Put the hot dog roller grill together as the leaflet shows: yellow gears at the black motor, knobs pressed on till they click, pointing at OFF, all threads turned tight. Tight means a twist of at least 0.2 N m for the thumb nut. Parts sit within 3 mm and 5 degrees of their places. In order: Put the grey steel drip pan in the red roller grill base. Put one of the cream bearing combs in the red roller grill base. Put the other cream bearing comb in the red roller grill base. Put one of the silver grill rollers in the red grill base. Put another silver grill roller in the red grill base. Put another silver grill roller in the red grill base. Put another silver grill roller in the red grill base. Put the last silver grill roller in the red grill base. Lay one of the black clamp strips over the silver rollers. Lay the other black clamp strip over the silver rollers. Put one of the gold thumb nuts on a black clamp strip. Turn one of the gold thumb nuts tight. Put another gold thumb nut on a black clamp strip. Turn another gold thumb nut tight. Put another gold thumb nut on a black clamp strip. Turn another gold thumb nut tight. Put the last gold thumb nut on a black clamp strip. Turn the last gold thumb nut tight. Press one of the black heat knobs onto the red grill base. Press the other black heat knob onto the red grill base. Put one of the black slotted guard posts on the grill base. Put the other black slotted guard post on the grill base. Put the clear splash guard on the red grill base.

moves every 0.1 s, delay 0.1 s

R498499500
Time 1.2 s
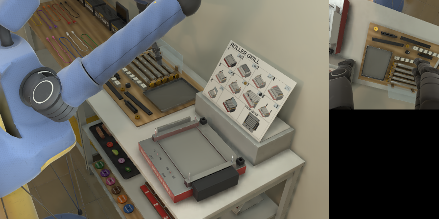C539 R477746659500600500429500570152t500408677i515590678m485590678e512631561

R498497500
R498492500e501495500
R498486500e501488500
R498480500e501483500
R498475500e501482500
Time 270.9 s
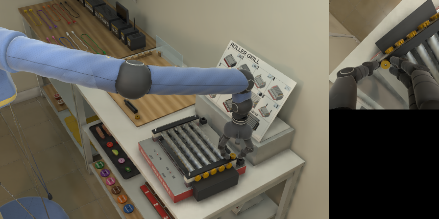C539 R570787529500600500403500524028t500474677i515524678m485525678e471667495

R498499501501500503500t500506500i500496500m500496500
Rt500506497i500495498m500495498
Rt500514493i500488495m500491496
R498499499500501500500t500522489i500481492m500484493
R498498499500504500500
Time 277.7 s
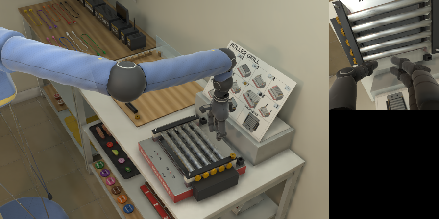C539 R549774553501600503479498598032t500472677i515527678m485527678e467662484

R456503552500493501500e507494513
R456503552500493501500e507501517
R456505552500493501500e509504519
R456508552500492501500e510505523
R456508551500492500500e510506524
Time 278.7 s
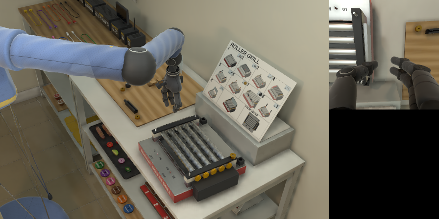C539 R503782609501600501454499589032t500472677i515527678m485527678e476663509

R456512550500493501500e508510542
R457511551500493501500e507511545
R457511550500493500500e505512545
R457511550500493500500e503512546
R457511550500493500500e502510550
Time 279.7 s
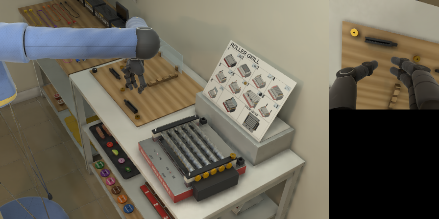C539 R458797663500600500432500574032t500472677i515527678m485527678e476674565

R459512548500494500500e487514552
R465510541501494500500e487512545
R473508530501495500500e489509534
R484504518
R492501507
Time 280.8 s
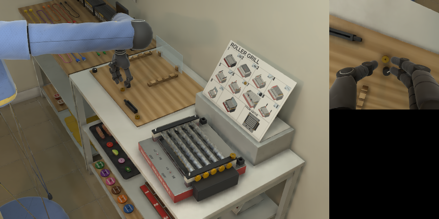C539 R441803683500600500426500567032t500472677i515527678m485527678e470679587

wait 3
R499499500
hold
hold
R499508500
R498517501499500499500
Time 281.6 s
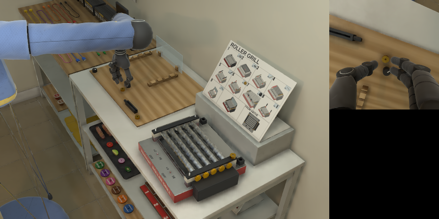C539 R442804683500600500426500567032t500472677i515527678m485527678e470680587

R497520501
R497517501
R498513500
R499510500
R499506500
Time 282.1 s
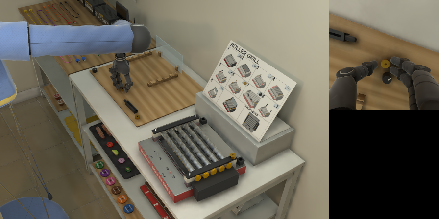C539 R441814683500600499426501568032t500472677i515527678m485527678e468685589

hold
R498500500
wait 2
Rt500508500i500492500m500492500
Rt500504499i500497499m500497499
Rt500514495i500489497m500489497
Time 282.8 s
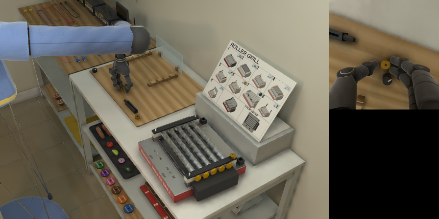C539 R441814683501600499426501568024t500476677i515522678m485522678e468686589

Rt500523491i500483494m500483494
R498490500t500523491i500482494m500482494
R499474498500499500500
R503462490500496500500i500483494m500484494
R509458476500490500500
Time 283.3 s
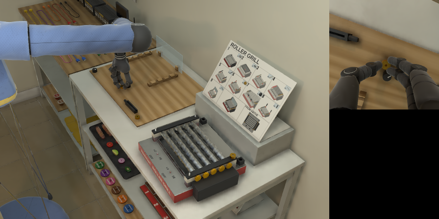C539 R442806681501600500424501565011t500484674i515518677m485517676e470681586

R516460462500484500500t500518492e515469461
R521467452500479500500e515470451
R523473446499476500500e513474445
R524478444499475500500e510480444
R524482443499474500500e508482442
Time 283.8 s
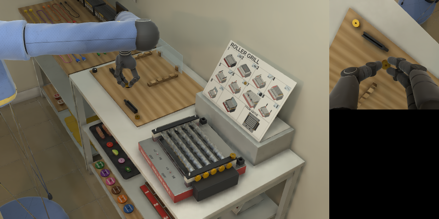C539 R453789655501600501405501532011t500484674i515518677m485517676e478665558

R524485442499474500500e505484439
R524487441499474501500e501488438
R525487441499474500500t500517493i500484494m500485495e498488438
R525490440499474500500e495489438
R525491441499474500500e492491440
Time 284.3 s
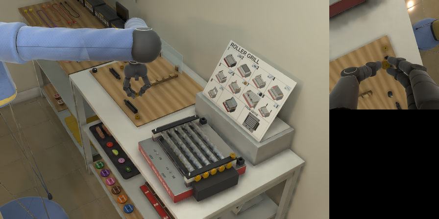C539 R467783623501600501401501483011t500483675i515517677m485517677e478658524

R525491441499474500500e489493442
R525492441499474500500t500516493i500486495m500487495e486496441
R525493441499474500500e484496441
R524493441499474499500t500515493i500487495m500488495e482497445
R525494441499473499500e480497446
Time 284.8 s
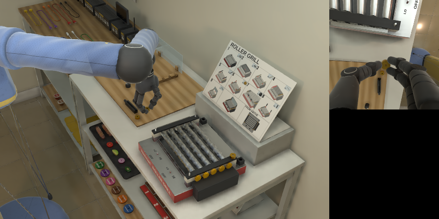C539 R482779591500600500421500438011t500483675i515517677m485517677e470654492

R524496440499473500500t500514494e478502449
R525495441499474500500m500489496e477503452
R525495441500474499500e475503454
R524496441500474499500
R524496440499474499500
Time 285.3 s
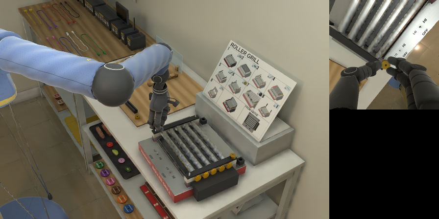C539 R496778558500600501461501408011t500483675i515518677m485517677e457655465

R524497441499473499500
R525497441499473499500
R525497441499474499500
R525497441499474500500
R524498442499474499500
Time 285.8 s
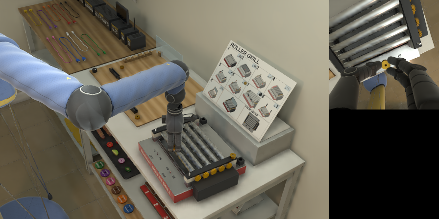C539 R510777526499600501510501400011t500483675i515518677m485517677e444660447

R523498444499475499500
R519498452499478499500
R514498464499484499500
R508498479499490499500
R503498492
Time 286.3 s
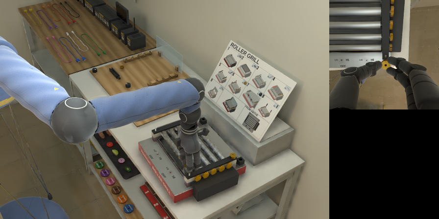C539 R520777503500600501543501410011t500483675i515518677m485517677e437662440

hold
R498498501
hold
hold
hold
hold
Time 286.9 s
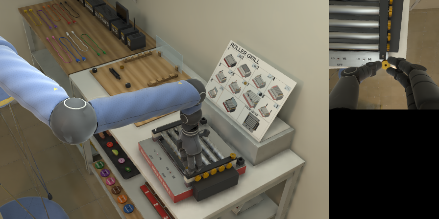C539 R521777503500600500544500410011t500483675i515517677m485517677e437662440

hold
R498498502
hold
hold
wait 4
R500507504500498500500e505507505
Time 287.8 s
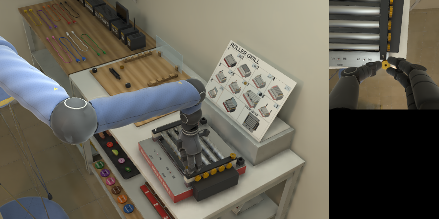C539 R521778503500600500544500410011t500483675i515518677m485517677e438662440

R501515507500496500500
R501515506500496500500
R501508505
R499505502
R498502500
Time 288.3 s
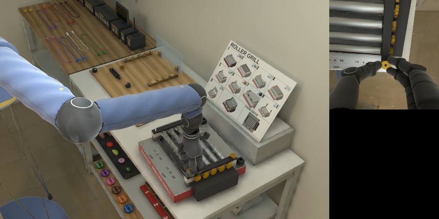C539 R522785506500600500548500412011t500483675i515517677m485517677e440664443

R498501500
R498502500
hold
hold
R498498500
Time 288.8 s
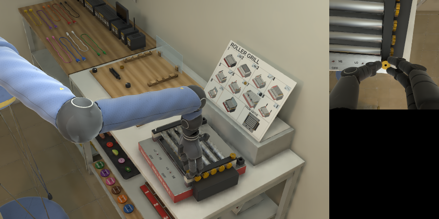C539 R522786506500600500548500412011t500483675i515517677m485517677e440664443

hold
hold
hold
R498500500
R498502500
R498503500500504500500
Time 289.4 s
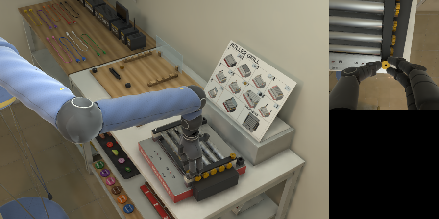C539 R522786506500600500548500412011t500483675i515517677m485517677e440664443

R498503500500510500500
R499501500500525500500t500514494i500488496
R499501500500540500500
R499501500500547500500
R499501499501549500500
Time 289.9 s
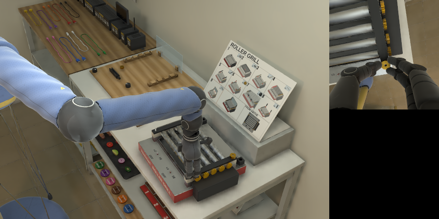C539 R522787506500600500506500400011t500483675i515517677m485516677e441665444

R499501499501549500500
R499501499500548501500
R499501499500548501500
R498501499500549500500e503499502
R498501498500549500500
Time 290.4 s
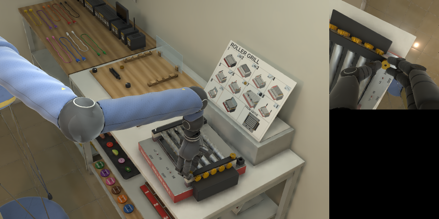C539 R523787506500600500425500434011t500483675i515517677m485516677e441665444

R498501498500548500500
R498501498500548500500
R497501498500548500500
R497501498500549500500
R497501498500549500500
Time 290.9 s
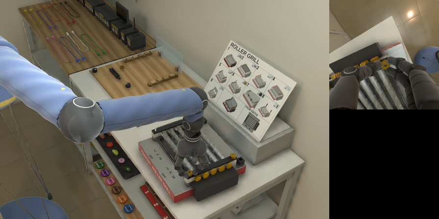C539 R523787505500600500402500518011t500482675i515517677m485516677e441665444

R497501498500548500500
R496501498500548500500
R496501498500549500500
R496501499500549500500
R496501499500548501500
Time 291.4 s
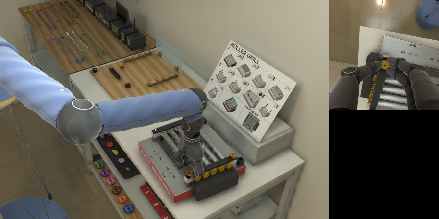C539 R523787504501600500454500589011t500483675i515517677m485516677e440666443

R496501499501548501500
R496501500500548500500
R496501500500548500500
R496501500500549500500
R496501501500549500500
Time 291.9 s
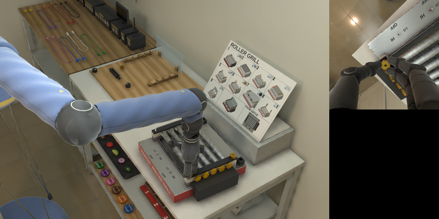C539 R522787504500600500541499591011t500483675i515517677m485516677e440666442

R496501501500548501500
R496501501500548501500
R497501501500548500500
R497501501500548500500
R497501501500549500500
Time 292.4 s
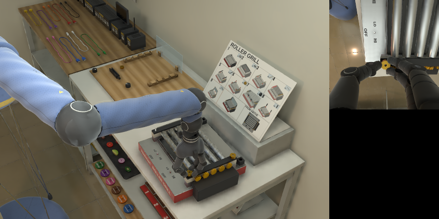C539 R522787505501600500597499525011t500483675i515517677m485516677e439667442

R498501501500549501500
R498501501500548501500
R498501501500547500500
R498501501500532500500
R498501500500513500500
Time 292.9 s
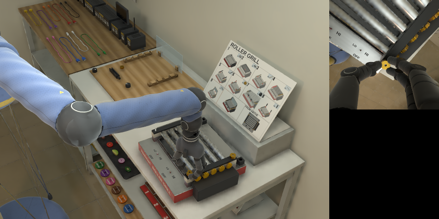C539 R522787505500600500582500442011t500483675i515517677m485516677e440667443

R498501500500503500500
hold
Rt500513495i500490496m500491497
R498499500t500505498i500496499m500496499
R499497500t500499500i500501500m500501500
R499497500500495500500t500498500i500502500m500502500
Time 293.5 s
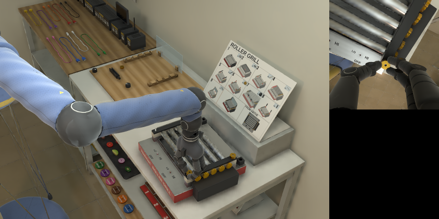C539 R522787505500600500578500438013t500481675i515518677m485517677e440667443

R499498500500489500500t500497500i500503500m500503500
R498498500500476500500t500497500i500504500m500504500
R498498500500462500500
R498498500500454500500
R498498499500452500500
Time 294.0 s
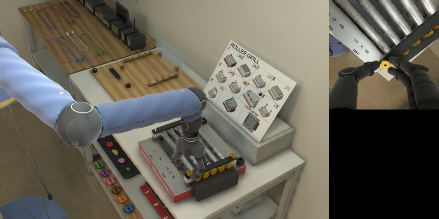C539 R522787505500600500599500486021t500478675i515522677m485521677e440668443

R498498499500452499500t500498500i500502500m500502500
R499498499500453499500t500497501m500503501
R499498499500453500500i500502501
R499498500499453500500t500498501m500502501
R499498500499452499500
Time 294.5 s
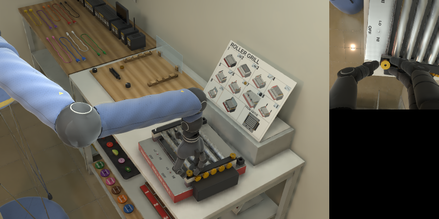C539 R522787504500600500572500569027t500475676i515525678m485524678e440668443

R500498500500452500500m500501500
R500498499500453500500t500499500
R499499500500453500500
R499498500500452500500e504499503
R500498501500452499500
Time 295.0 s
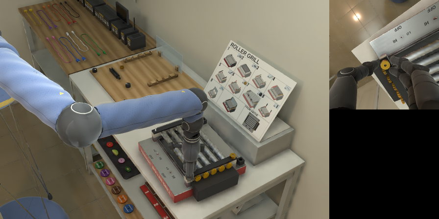C539 R522787504500600500491500600028t500474676i515525678m485525678e440668443

R500498501500453499500
R499499500499453500500
R500498501500453499500
R500498501500453499500
R499498501500452500500
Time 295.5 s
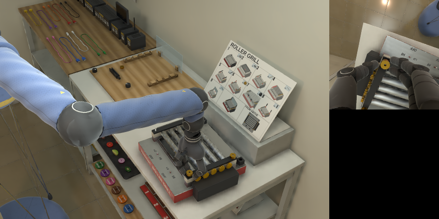C539 R523787504500600500416500555028t500474676i515525678m485525678e440668443

R498498502500452500500
R498498502500453499500
R498497501500453499500
R498497501500453499500
R498498501500452500500
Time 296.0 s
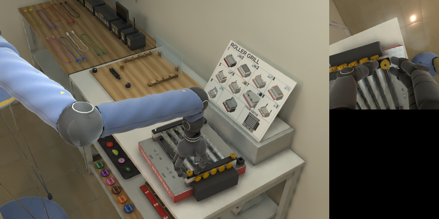C539 R523787505500600500405500469028t500474676i515525678m485525678e440668443

R498499501499452500500e505498504
R498499502499453499500
R498497502500453499500
R496498500500453500500
R497498500500452500500
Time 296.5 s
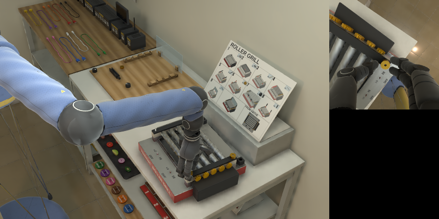C539 R523787506500600500465500406029t500474676i515525678m485525678e441667444

R497498501500452500500
R497498501500453500500
R497498500500453500500
R498498500500465500500
R498498500500484500500
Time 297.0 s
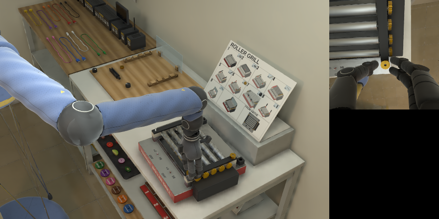C539 R522787506500600500546500411028t500474676i515525678m485525678e440667443

hold
hold
Ri500499500
R498498501499501499500t500505500i500495500m500495500
R498499501497501498500
Ri500495500
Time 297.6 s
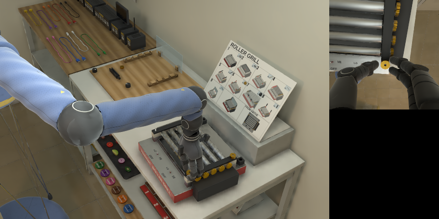C539 R522787506501600498548498412022t500477676i515521678m485522678e441667444

Rt500504500i500495500m500495500
R499498500500504500500t500501499i500498499m500499499
R499498500500511500500t500508497i500493497m500494498
R499498501500525500500t500514494i500489495m500490496
R499498501500540500500t500518492i500486494m500487495
